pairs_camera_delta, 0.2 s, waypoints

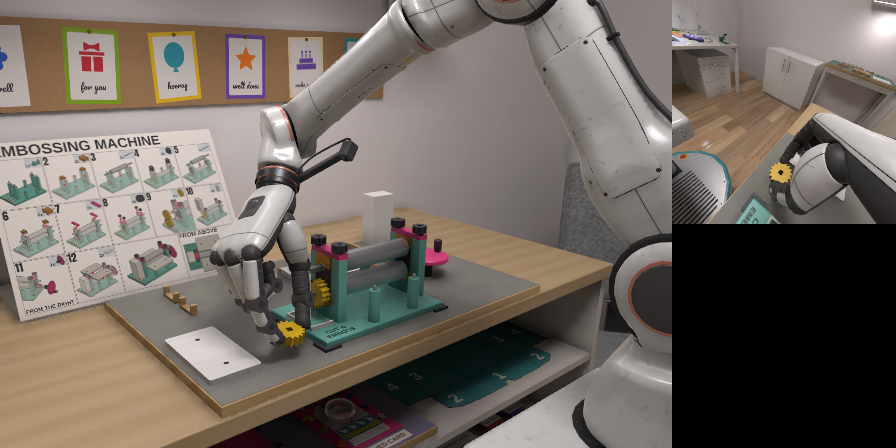R -65 135 821, 28 96 7, -59 23 -77, 18, tips 21 39 176, 21 94 178, 9 63 90, -14 59 80, -31 59 73. Base. Camera 415, 2 -96 -27

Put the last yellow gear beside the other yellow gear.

position x=+0 y=-13 z=+0 rotation rx=+8.0 ry=+9.0 rz=+9.2 grip=-15 thumb thumb_x=+1 thumb_y=+11 thumb_z=-2 index index_x=+2 index_y=-12 index_z=-2 middle middle_x=+0 middle_y=+1 middle_z=+0 ring ring_x=+0 ring_y=+1 ring_z=-1 little little_x=+0 little_y=+1 little_z=+0 | base forward=+0 left=+0 turn_left=+0.0
